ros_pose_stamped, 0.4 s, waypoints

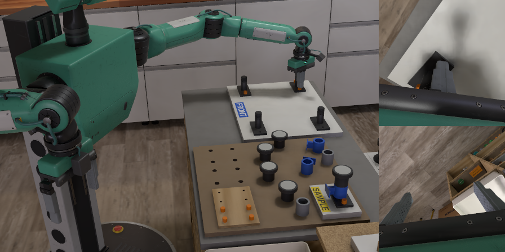R 422 -514 329, 0 0 -100, 0 100 0, 110. L 517 785 50, 1 1 -100, -48 -88 -1, 0. Base. Camera 1037 -1128 942, -42 77 -48, 89 46 -5
right_pose: {position: {x: 0.4225, y: -0.5137, z: 0.3295}, orientation: {x: 0.000, y: -1.000, z: -0.002, w: 0.001}}
right_gripper: {position: 0.1100}
left_pose: {position: {x: 0.5172, y: 0.7855, z: 0.0498}, orientation: {x: -0.969, y: 0.248, z: -0.005, w: 0.006}}
left_gripper: {position: 0.0000}
base: {forward: 0.0000, left: 0.0000, turn_left: 0.000}

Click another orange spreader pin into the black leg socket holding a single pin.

right_pose: {position: {x: 0.4237, y: -0.5098, z: 0.3316}, orientation: {x: 0.000, y: -1.000, z: -0.001, w: 0.000}}
left_pose: {position: {x: 0.5151, y: 0.7873, z: 0.0553}, orientation: {x: -0.969, y: 0.249, z: 0.001, w: 0.000}}
left_gripper: {position: 0.0005}
